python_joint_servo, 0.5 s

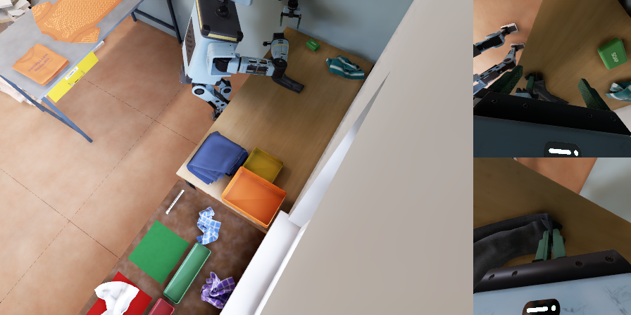R joints 101 15 -98 94 78 -73 87, 452 15 36, 1 14 -99, 10 99 14, 6. L joints 112 30 -86 76 101 -87 -67, 574 149 181, -9 -23 -97, 93 -38 0, 110. Torso joints 437. Base. Camera -30 -1452 1725, 4 39 -92, 99 -17 -3
right.servo_j([1.766, 0.257, -1.702, 1.644, 1.366, -1.270, 1.514])
right.gripper.move(0.006)
left.servo_j([1.955, 0.531, -1.503, 1.327, 1.767, -1.522, -1.164])
left.gripper.move(0.110)
torso.move(0.437)
base.move(0.000, 0.000, 0.000)

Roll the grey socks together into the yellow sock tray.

right.servo_j([1.670, 0.523, -1.622, 1.831, 1.347, -0.972, 1.400])
right.gripper.move(0.000)
left.servo_j([1.957, 0.531, -1.503, 1.329, 1.767, -1.523, -1.163])
